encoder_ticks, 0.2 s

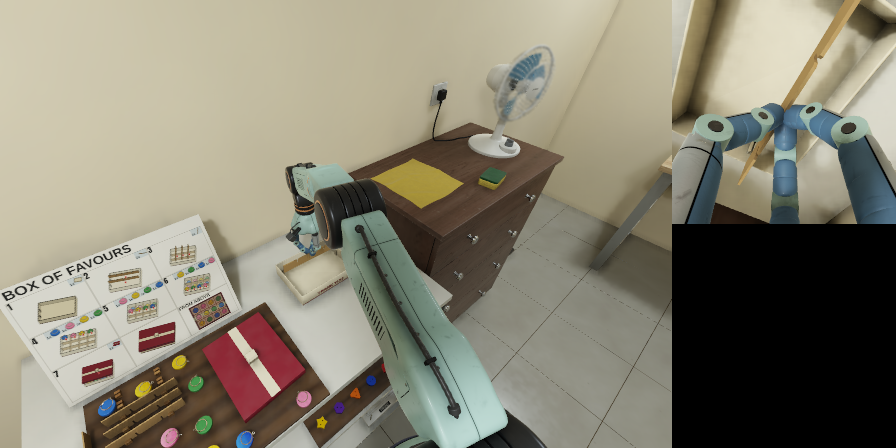R joints 16 66 47 1 69 -15, 628 -188 83, -11 2 -99, 99 -2 -11, 0, tips 0 -8 146, 6 4 146, -5 5 146. Torso joints 318. Base. Camera 36 159 779, 61 -46 -65, -60 -80 0
2233,2802,2578,2056,2837,1872,0,0,-8,146,6,4,146,-5,5,146,318,0,0,2048

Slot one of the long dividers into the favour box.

2233,2809,2576,2055,2830,1872,7,0,6,138,-12,-7,133,12,-7,133,318,0,0,2048
